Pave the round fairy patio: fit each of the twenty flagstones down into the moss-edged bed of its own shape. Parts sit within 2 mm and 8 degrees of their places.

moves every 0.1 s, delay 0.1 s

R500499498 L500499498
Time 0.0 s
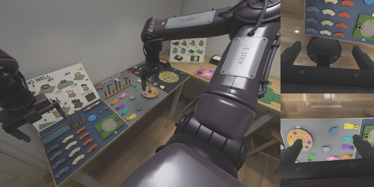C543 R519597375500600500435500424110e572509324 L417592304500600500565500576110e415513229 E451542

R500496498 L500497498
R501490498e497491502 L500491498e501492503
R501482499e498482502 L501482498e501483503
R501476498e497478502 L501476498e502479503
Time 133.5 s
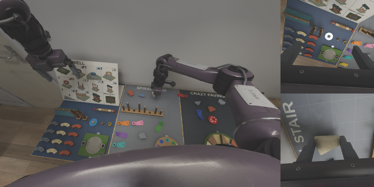C556 R534664357500600500482500402052e586571310 L420591332500600500599500514110e394509262 E492556

R536497463499519500500e540493479
R536499463499521500500e538497475
R536500463500522500500
R536499464500522500500
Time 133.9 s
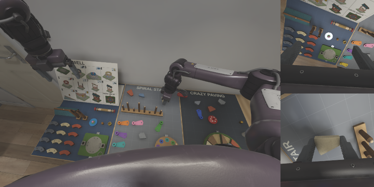C556 R549662342500600500455500411052e605567301 L420591332500600500599500514110e394509263 E492556

R536500464499521500500
R536500463499521500500
R536499463500522500500
R535499464500522500500
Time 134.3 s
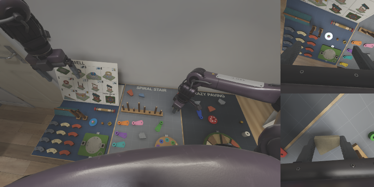C556 R565662326500600500428500431052e620564285 L420591332500600500599500514110e394509263 E492556

R536500464500521500500
R536500463500521500500
R536499463500522500500
R535499464500522500500
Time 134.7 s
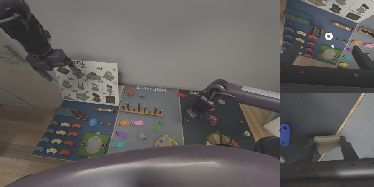C556 R581662311500600500409500459052e630557267 L420591332500600500599500514110e394509263 E492556

R535499464500521500500
R536499463500521500500
R536500464500522500500
R535500463500522500500
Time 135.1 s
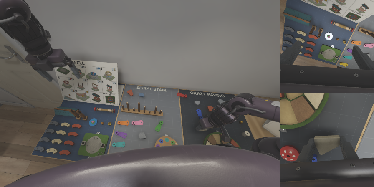C556 R598662295500600500400500491052e634545250 L420591332500600500599500514110e394509263 E492556

R535499463500521500500
R535499464500521500500e495479470
R536499464500522500500
R536499464500522500500
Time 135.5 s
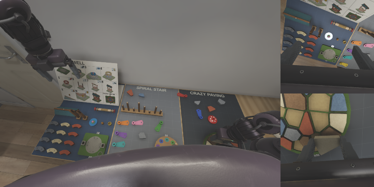C556 R614662279500600500403500525052e632534236 L420591333500600500599500514110e394509264 E492556

R535500463500521500500
R534501465500521500500
R529504470500519500500
R522506476500515499500
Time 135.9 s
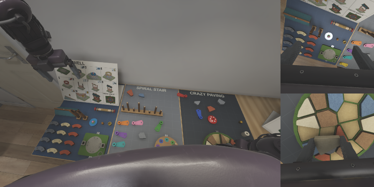C556 R629663263500600500417500556052e629527227 L419592333500600500599500514110e393510264 E492556

R513507485500510499500
R507507493500506500500
R502504497
hold
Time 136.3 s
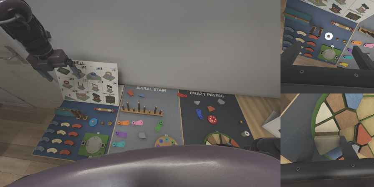C556 R636666257500600500428500569052e629528226 L419592333500600500599500514110e393510264 E492556

hold
hold
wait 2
R498499500
hold
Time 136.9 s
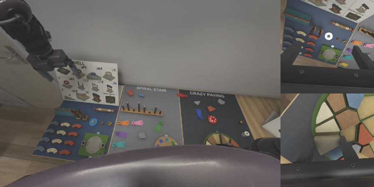C556 R637666256500600500428500569052e629528226 L419592333500600500599500514110e393510264 E492556

R498499499
hold
R499499499
hold
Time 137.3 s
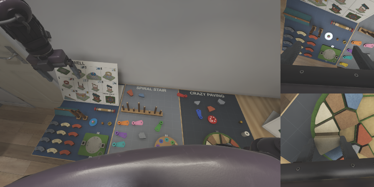C556 R636666256500600500428500569052e629528226 L419592333500600500599500514110e393510264 E492556

R499503499
R500510499500501500500
R500512500
R500509499
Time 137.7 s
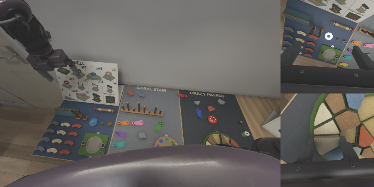C556 R636669257500600500428500570052e630530228 L420592333500600500599500514110e394510264 E492556

R499505499501500499510
R499501499501500499507
R499499498500500500500
hold
